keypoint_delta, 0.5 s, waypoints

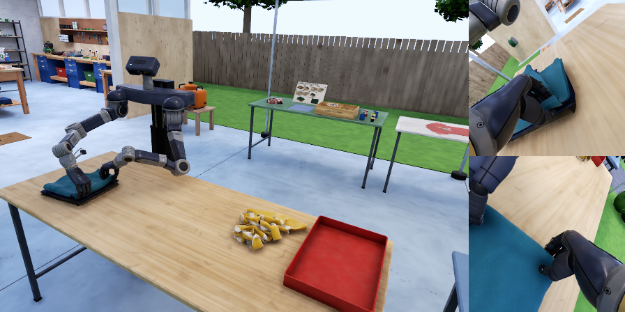R -741 771 1344, -19 98 8, 91 21 -36, 21, tips 14 27 125, 21 64 125, 4 64 126, -12 64 121, -28 66 109. L -665 770 1516, -19 98 8, 91 21 -36, 23, tips 16 -27 125, 21 -64 125, 4 -65 125, -13 -65 121, -27 -66 110. Base. Camera 1627, 2 37 93, 100 -4 0

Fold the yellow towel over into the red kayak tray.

R506498498490498503516502493t501493500i500509500m500508500r500509500l500509500 L503499498515502494491498503t499505500i500493500m500493500r500493500l500491500 B500500500
